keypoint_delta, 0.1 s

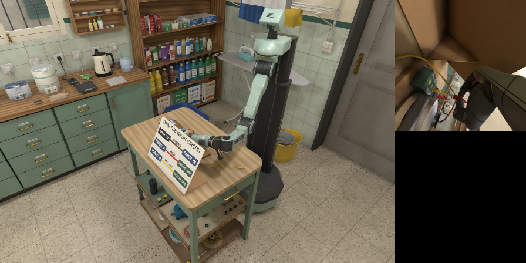R -34 933 1236, -28 32 91, -96 -8 -26, 0, tips 23 43 128, 25 65 131, 8 54 76, -13 52 68. Base. Camera 1077, -1 58 81, 100 1 0

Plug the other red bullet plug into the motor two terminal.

R490516494500501500500501500t503519489i503482487m500500500r500500500 B500500500
